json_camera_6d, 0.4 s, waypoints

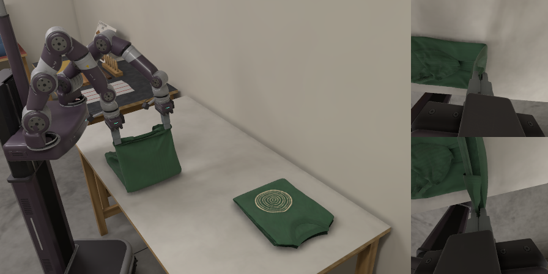R -381 16 1758, 7 86 50, 49 41 -77, 5. L -176 -52 1854, 10 87 49, 48 39 -79, 5. Base. Camera 1137, -6 -86 -50
{"right": {"position": [-0.381, 0.016, 1.758], "rotation": [0.872, -0.295, 0.392, 0.485, 0.409, -0.773], "gripper": 0.005}, "left": {"position": [-0.176, -0.052, 1.854], "rotation": [0.870, -0.314, 0.379, 0.482, 0.388, -0.785], "gripper": 0.005}, "base": [0.000, 0.000, 0.000]}

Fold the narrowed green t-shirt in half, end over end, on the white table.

{"right": {"position": [-0.380, 0.015, 1.760], "rotation": [0.872, -0.294, 0.392, 0.486, 0.407, -0.774], "gripper": 0.003}, "left": {"position": [-0.176, -0.053, 1.857], "rotation": [0.870, -0.314, 0.380, 0.482, 0.386, -0.786], "gripper": 0.002}, "base": [-0.063, 0.090, 0.000]}
